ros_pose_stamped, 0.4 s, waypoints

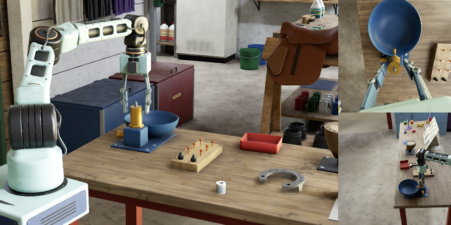R 639 130 961, 0 0 -100, 38 -93 0, 60. Base. Camera -882 -935 1470, 82 50 -27, 52 -85 1
pose: {position: {x: 0.6387, y: 0.1295, z: 0.9609}, orientation: {x: -0.981, y: -0.192, z: -0.003, w: 0.000}}
gripper: {position: 0.0604}
base: {forward: 0.0000, left: 0.0000, turn_left: 0.000}

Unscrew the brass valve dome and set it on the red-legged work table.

pose: {position: {x: 0.6387, y: 0.1295, z: 0.9509}, orientation: {x: -0.981, y: -0.194, z: -0.002, w: 0.000}}
base: {forward: -0.0004, left: -0.0003, turn_left: 0.000}
